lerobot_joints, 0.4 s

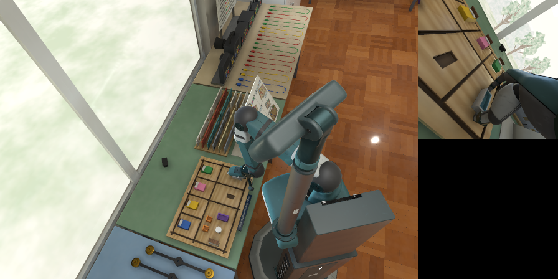R joints -41 68 126 -55 -25, 365 262 818, 24 -13 -96, 49 87 1, 39, tips 15 10 124, 15 84 125, 6 44 67. Torso joints 797. Base. Camera -331 365 2203, 58 0 -82, -17 -98 -12
{"j1.pos": -40.7, "j2.pos": 67.7, "j3.pos": 126.4, "j4.pos": -54.6, "j5.pos": -25.0, "grip.pos": 41, "thumb_x.pos": 14.7, "thumb_y.pos": 9.9, "thumb_z.pos": 124.3, "index_x.pos": 14.8, "index_y.pos": 83.9, "index_z.pos": 125.3, "middle_x.pos": 6.4, "middle_y.pos": 44.0, "middle_z.pos": 67.0, "t1.pos": 797.0, "forward.pos": 0.0, "left.pos": 0.0, "turn_left.pos": 0.0}

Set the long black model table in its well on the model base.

{"j1.pos": -42.1, "j2.pos": 62.1, "j3.pos": 128.2, "j4.pos": -50.6, "j5.pos": -24.2, "grip.pos": 40, "thumb_x.pos": 14.8, "thumb_y.pos": 10.0, "thumb_z.pos": 124.3, "index_x.pos": 14.9, "index_y.pos": 83.5, "index_z.pos": 125.3, "middle_x.pos": 6.4, "middle_y.pos": 43.5, "middle_z.pos": 73.9, "t1.pos": 797.0, "forward.pos": -0.1, "left.pos": 0.0, "turn_left.pos": 0.0}
